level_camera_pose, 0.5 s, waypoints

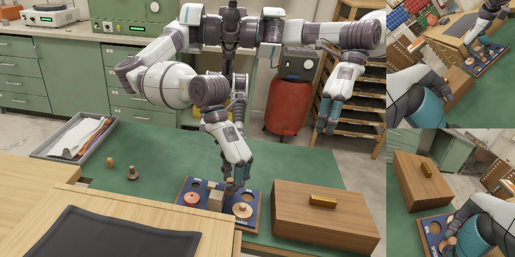R 119 508 557, 0 100 0, 44 0 -90, 12, tips 21 39 153, 30 71 154, 6 71 155. L 391 388 678, 1 100 0, 47 0 88, 49, tips 21 -23 153, 30 -93 155, 6 -93 155. Camera 576, 1 53 85, 100 -3 0
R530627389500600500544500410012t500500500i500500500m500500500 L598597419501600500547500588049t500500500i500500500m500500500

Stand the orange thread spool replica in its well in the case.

R530628389500600500544500410000t500508498i500497499m500496498 L598597419501600500547500588050
